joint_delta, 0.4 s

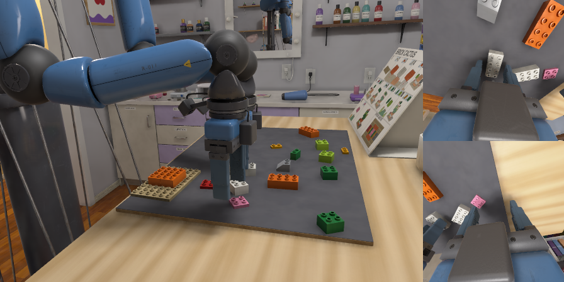R joints -17 3 96 0 -100 23, 426 -103 75, 0 0 -100, -9 -100 0, 71. L joints -20 0 94 0 -95 31, 401 94 45, 0 0 -100, 20 -98 0, 49. Torso joints 832. Base. Camera 576 -623 321, -32 90 -29, 95 32 -5

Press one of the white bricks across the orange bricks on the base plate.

L499501467500532501500 B500500500
